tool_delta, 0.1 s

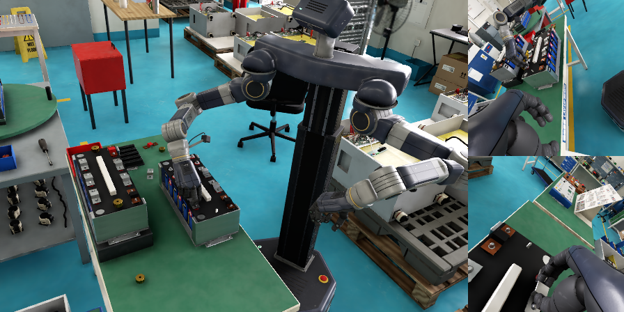R -93 825 976, 1 100 1, 45 0 -89, 14, tips 15 30 124, 24 59 125, 6 59 125, -10 43 56, -22 42 51. L 305 730 781, 0 100 0, 84 0 -54, 29, tips 15 -25 124, 23 -68 125, 6 -69 125, -10 -41 66, -22 -39 60. Base. Camera 962, 3 55 83, 100 -6 0

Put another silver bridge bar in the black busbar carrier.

R500500502500500500486t501511497i499494498m500495498r500500500l500500500 L500500500500500500499t500500500i500500500m500500500r500500500l500500500 B500500500
